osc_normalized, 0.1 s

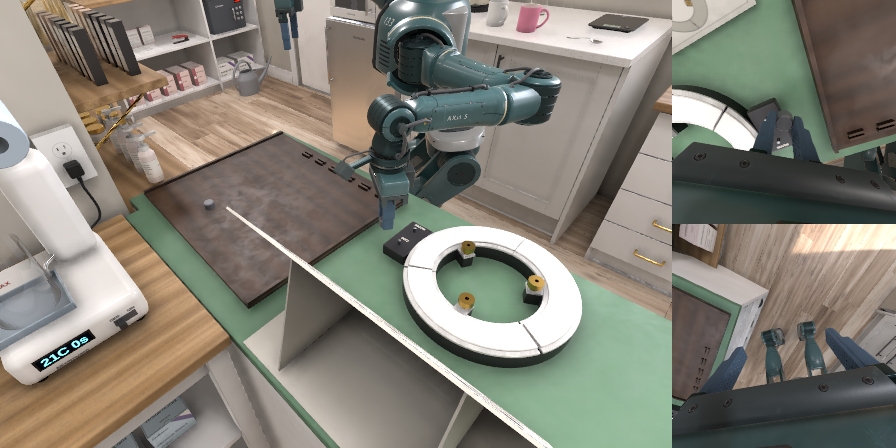R 416 -28 233, 0 0 -100, 0 -100 0, 110. L 119 622 76, 1 0 -100, 23 -97 0, 23. Base. Camera 130 1200 559, 11 -75 -65, -99 -11 -5

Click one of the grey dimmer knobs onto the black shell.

[0.000, 0.000, 0.000, 0.000, 0.000, 0.000, -1.00, -0.047, 0.025, -0.013, 0.003, 0.004, 0.052, 1.00, 0.000, 0.000, 0.000]
